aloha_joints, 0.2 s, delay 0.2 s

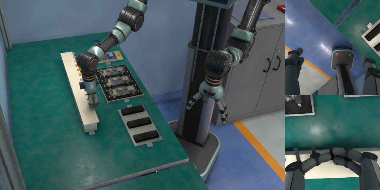R joints 30 9 49 8 -80 -56, 554 -317 41, -2 2 -100, 64 77 0, 3, tips 0 -11 129, 12 8 131, -12 8 130. L joints 21 -4 93 -4 -114 90, 514 216 203, 0 0 -100, 0 -100 0, 126, tips 0 75 145, 12 -74 147, -12 -74 147. Torso joints 904. Base. Camera 1459 432 1004, -70 -37 -61, -49 87 4
[0.359, -0.065, 1.627, -0.067, -1.984, 1.567, 1.00, 0.000, 0.075, 0.145, 0.012, -0.074, 0.147, -0.012, -0.074, 0.147, 0.518, 0.151, 0.853, 0.147, -1.392, -0.982, 0.02, 0.000, -0.011, 0.129, 0.012, 0.008, 0.131, -0.012, 0.008, 0.130, 0.904, 0.000, 0.000, 0.000]

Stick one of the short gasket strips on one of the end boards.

[0.358, -0.065, 1.628, -0.067, -1.985, 1.567, 1.00, 0.000, 0.075, 0.145, 0.012, -0.074, 0.147, -0.012, -0.074, 0.147, 0.488, 0.153, 0.919, 0.152, -1.428, -0.931, 0.00, 0.000, -0.009, 0.128, 0.012, 0.006, 0.129, -0.012, 0.007, 0.129, 0.904, 0.000, 0.000, 0.000]
